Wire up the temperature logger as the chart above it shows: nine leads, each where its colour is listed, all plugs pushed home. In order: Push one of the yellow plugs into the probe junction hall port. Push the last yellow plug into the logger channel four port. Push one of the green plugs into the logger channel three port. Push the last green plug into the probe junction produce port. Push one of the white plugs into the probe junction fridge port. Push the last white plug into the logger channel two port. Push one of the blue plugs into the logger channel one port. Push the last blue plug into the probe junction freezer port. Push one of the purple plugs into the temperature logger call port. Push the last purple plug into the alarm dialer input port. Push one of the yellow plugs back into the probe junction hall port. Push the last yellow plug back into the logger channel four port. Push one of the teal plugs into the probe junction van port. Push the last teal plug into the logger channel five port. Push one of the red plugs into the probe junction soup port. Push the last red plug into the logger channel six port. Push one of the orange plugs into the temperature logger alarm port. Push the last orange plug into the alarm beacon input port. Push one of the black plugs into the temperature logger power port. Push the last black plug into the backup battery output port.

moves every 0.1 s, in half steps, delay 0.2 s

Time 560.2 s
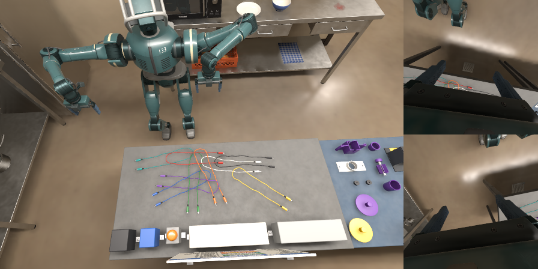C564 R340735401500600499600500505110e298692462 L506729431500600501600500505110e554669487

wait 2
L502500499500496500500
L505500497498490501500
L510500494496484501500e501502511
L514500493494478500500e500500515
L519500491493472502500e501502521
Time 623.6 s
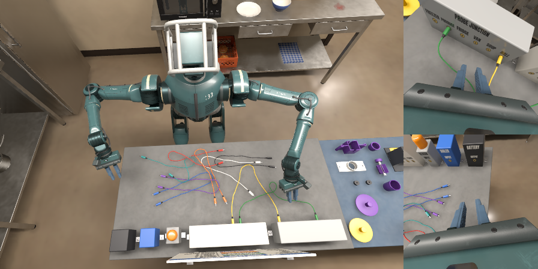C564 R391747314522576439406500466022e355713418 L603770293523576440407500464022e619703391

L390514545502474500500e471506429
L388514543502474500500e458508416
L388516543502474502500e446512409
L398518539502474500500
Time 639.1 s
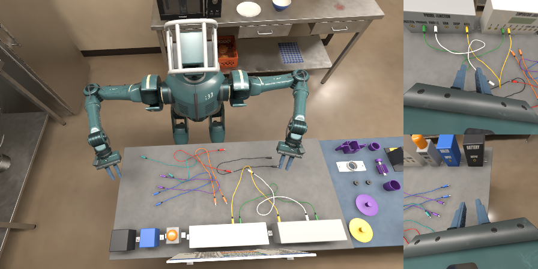C564 R391747314522576439406500466022e355714418 L595748324482576438404500529022e621709432

L480526501500562500500
L476532503500568500500
L474532503498570498500
L472534503498570498500
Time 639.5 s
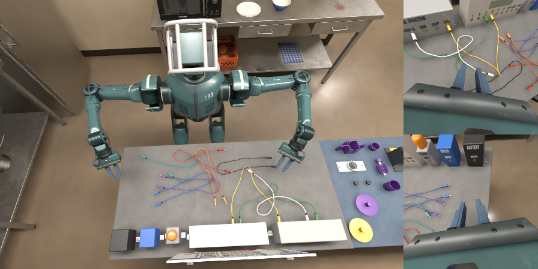C564 R391747314522576439406500466022e355714418 L592753325458577451424499565022e622707427

L472536503500570498500
L472536503500570498500
L472536503498568500500
L472536503498568500500
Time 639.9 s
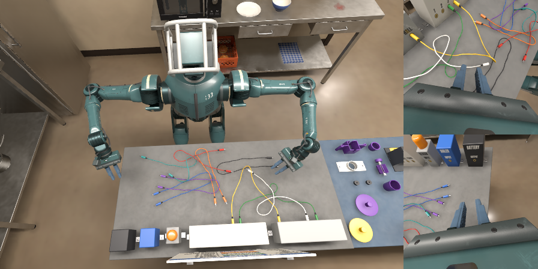C564 R391747314522576439406500466022e355714418 L586760326440577478465499594022e623704412

L472538505498570498500e483490407
L470540505500570498500e475490403
L472540505500568498500
L472538505498564498500
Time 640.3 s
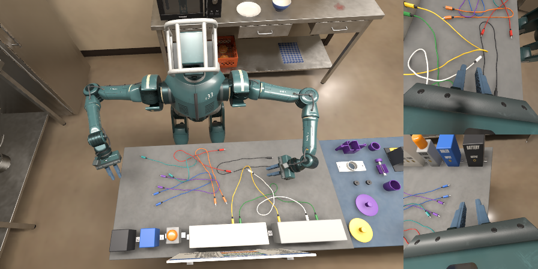C564 R391747314522576439406500466022e355714418 L580768327436576510515500599022e620702393

L474536507498558500500
L478530507500546500500
L486524507500532500500
L494514506500516498500
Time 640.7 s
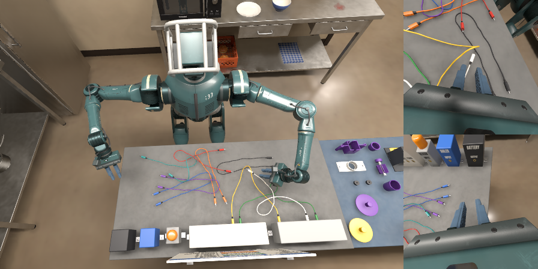C564 R391747314522576439406500466022e355714418 L574775328446576535554500584022e614704378

L498504502
L500500500500500500500
hold
L500500500
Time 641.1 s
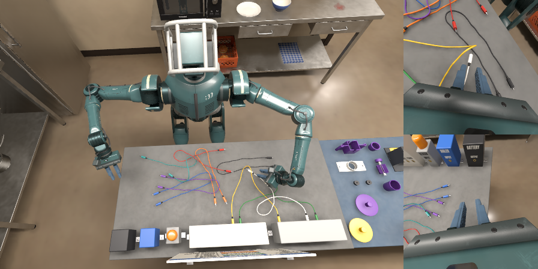C564 R391747314522576439406500466022e355714418 L574777328449576539560499580022e613705375

L498500500
L488508507498502500500
L475518517
L469530524500502500500
L469538522
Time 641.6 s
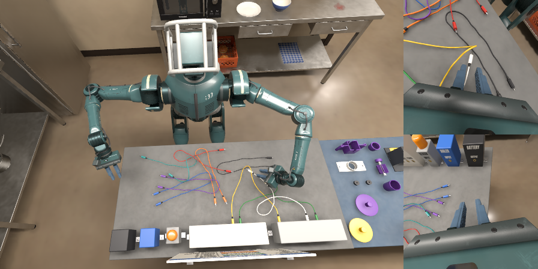C564 R391747314522576439406500466022e355714418 L572778329449577539561500579022e613705376

L475538519
L481532513e496502494
L488526509e496502494
L492516506
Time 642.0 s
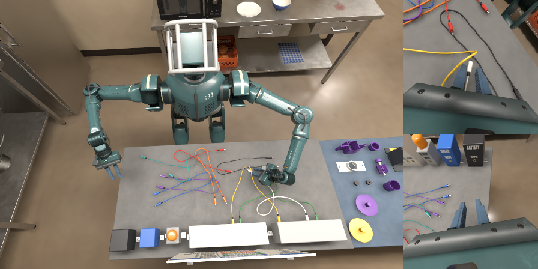C564 R391747314522576439406500466022e355714418 L566786334449576540561500579022e613707376

L496510504
hold
hold
L500500500500502500478
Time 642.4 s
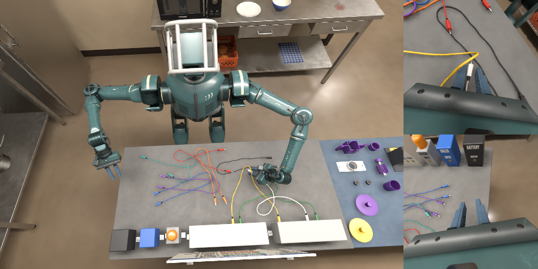C564 R391747314522576439406500466022e355714418 L564789335449577539561500579022e612708375

hold
L500500500500500500500
hold
hold
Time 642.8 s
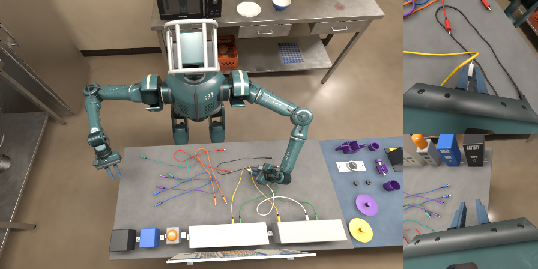C564 R391747314522576439406500466022e355714418 L564789335449577540562500579011e612708375

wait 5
L498476496500486500500
L497454488500470500500
L495442474500454500500
L492446462502444502500
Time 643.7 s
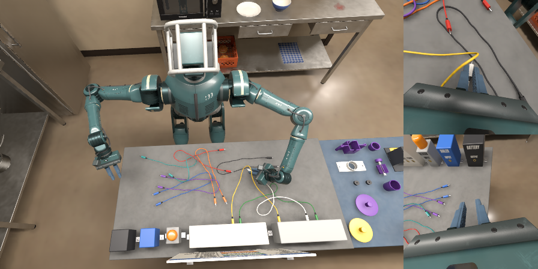C564 R391747314522576439406500466022e355714418 L564786334447577536556500583010e614706379

L488454451502436502500
L487464447500436502500
L487472443500434502500e509490526
L487480441500434502500e505488520
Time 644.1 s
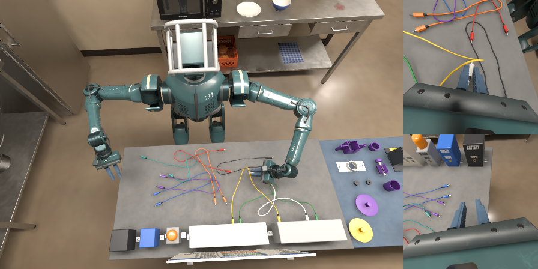C564 R391747314522576439406500466022e355714418 L562776326437577512518499598010e618704387

L487488441500434502500e503488512
L487492441500434502500
L487494443500436502500
L487496443502436500500
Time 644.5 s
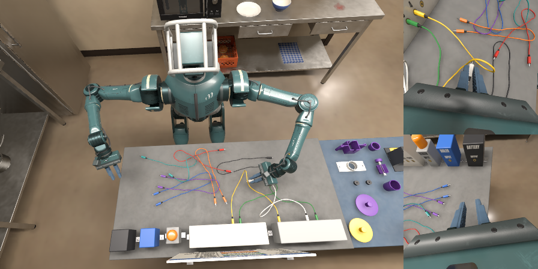C564 R391747314522576439406500466022e355714418 L559772314438576481471500596010e619702389

L489498447502442502500e491486478
L488500455500450502500e489484475
L490504459500454502500e487488471
L490504459502456500500e486496467
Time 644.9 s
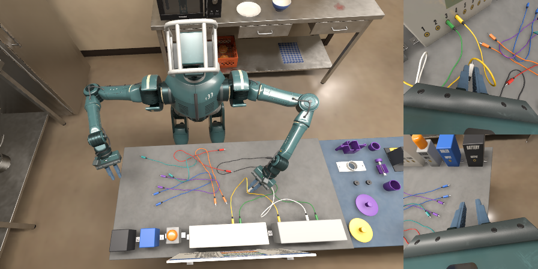C564 R391747314522576439406500466022e355714418 L557772302452576457433500574010e617698385

L490506459502456502500e486512467
L492508458500454500500e486530467
L493512448500446500500e478542453
Re500498500 L491514437500438502500e463538438
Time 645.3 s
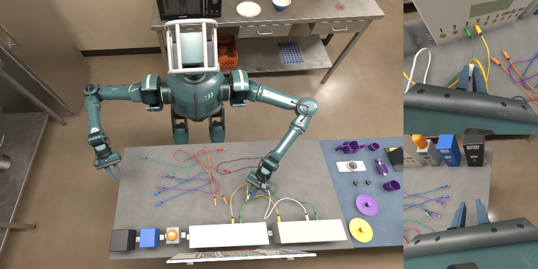C564 R391747314522576439406500466022e355714418 L555773294468576444413500550010e614701378

L491518435500440502500
L493522440500448500500
L496522452500462500500
L500518466500474500500
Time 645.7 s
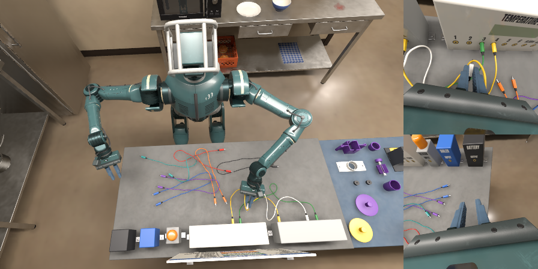C564 R391747314522576439406500466022e355714418 L552776281493576435401500511010e605708365

L501510482
L500504494500496500500
hold
hold
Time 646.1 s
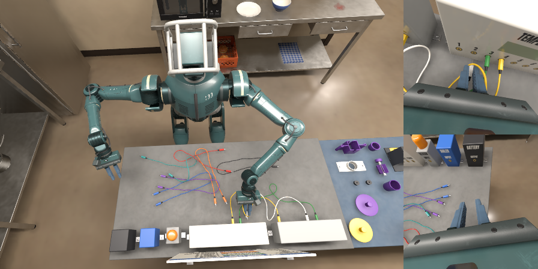C564 R391747314522576439406500466022e355714418 L552779275503576435400500495010e601710360

hold
hold
hold
L500500490
L501500482
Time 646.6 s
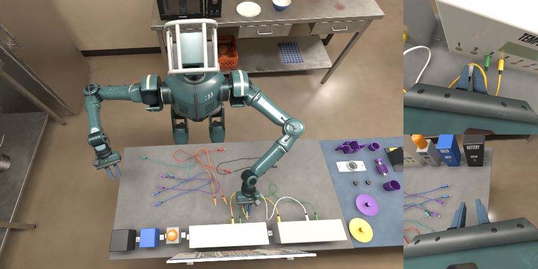C564 R391747314522576439406500466022e355714418 L552779275503576435400500495010e601710360

L499502480
L501500484
L501500486
L501500484
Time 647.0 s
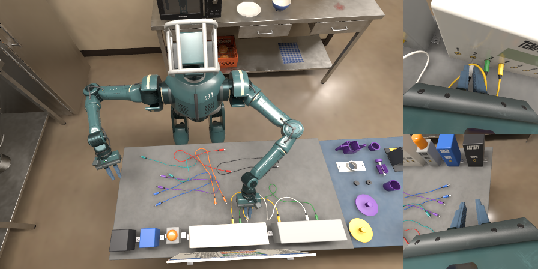C564 R391747314522576439406500466022e355714418 L552779271503576435400500495010e599710359

L499500484
L501498482
L501496476
L501494474e487492487
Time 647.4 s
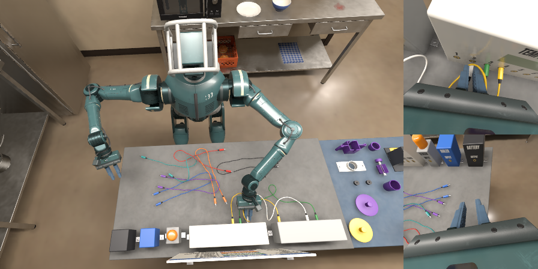C564 R391747314522576439406500466022e355714418 L552779269503576435400500495010e597711357

L501494474
L501494482
L500496492
L500498500
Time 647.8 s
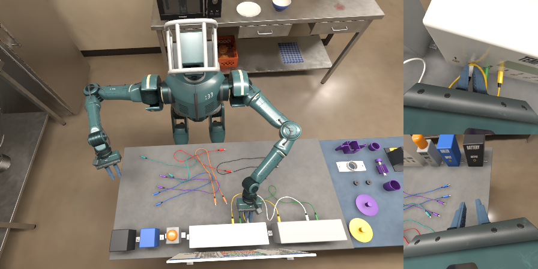C564 R391747314522576439406500466022e355714418 L552779267503577436400500495010e596709356

L500500502
hold
hold
L500500504
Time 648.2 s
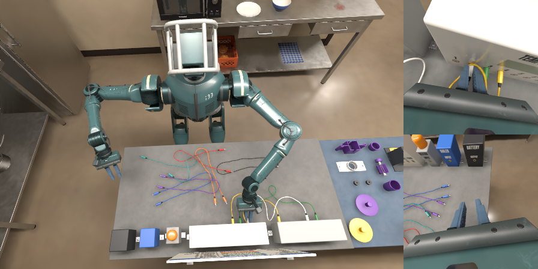C564 R391747314522576439406500466022e355714418 L552779267503576435400500495010e597710356

L500500506
hold
hold
L500498500
L500496494
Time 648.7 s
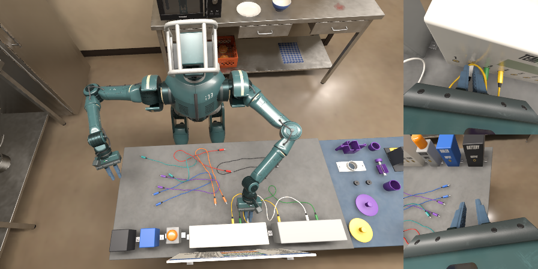C564 R391747314522576439406500466022e355714418 L552779267503575434400500495010e597710357

L500498496
L500498498
L500498500
hold
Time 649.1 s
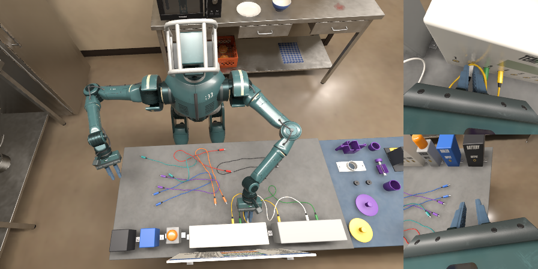C564 R391747314522576439406500466022e355714418 L552779267503576435400500495010e596710356

hold
L500498500500500500512
hold
hold
hold
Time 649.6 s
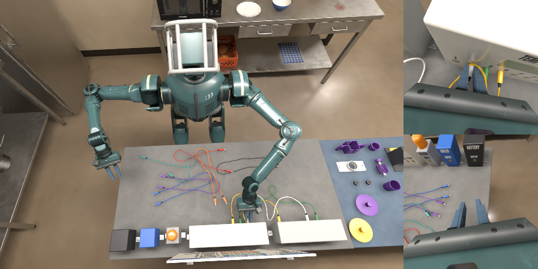C564 R391747314522576439406500466022e355714418 L552779267503576435400500495020e597710356

L496490510500506500500
L485470525498522500500
L462458544498540500500
L435460561500556500500e531466528
